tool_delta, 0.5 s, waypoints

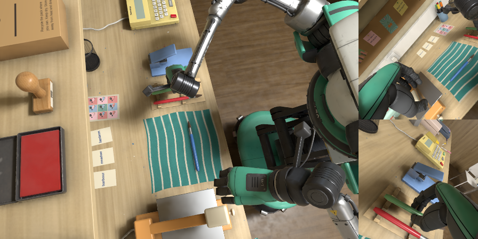R -19 831 430, 0 100 -1, -21 1 98, 8, tips 14 34 124, 24 57 126, 6 58 125, -10 41 59, -22 41 54. L 137 638 77, 0 100 0, 99 0 -11, 33, tips 15 -23 124, 21 -71 125, 4 -71 125, -12 -72 122, -27 -74 109. Base. Camera 1651, 0 94 35, 100 0 0

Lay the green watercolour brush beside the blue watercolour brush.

R503420478500500438492t501508498i499496499m500497499r500500500l500500500 L500500500t500500500i500500500m500500500r500500500l500500500 B500500500
